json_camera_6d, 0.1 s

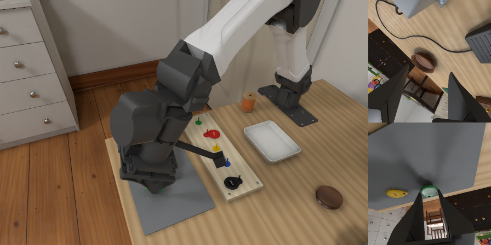R -60 126 505, -45 72 53, 24 66 -71, 30. L 323 298 189, -60 70 37, 73 68 -11, 75. Camera 1225, 1 -73 -68
{"right": {"position": [-0.060, 0.126, 0.505], "rotation": [0.862, 0.188, 0.471, 0.241, 0.664, -0.708], "gripper": 0.030}, "left": {"position": [0.323, 0.298, 0.189], "rotation": [0.329, -0.205, 0.922, 0.726, 0.680, -0.108], "gripper": 0.075}}

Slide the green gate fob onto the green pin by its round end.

{"right": {"position": [-0.052, 0.094, 0.494], "rotation": [0.852, 0.189, 0.488, 0.261, 0.654, -0.710], "gripper": 0.025}, "left": {"position": [0.323, 0.298, 0.189], "rotation": [0.329, -0.205, 0.922, 0.725, 0.680, -0.108], "gripper": 0.075}}
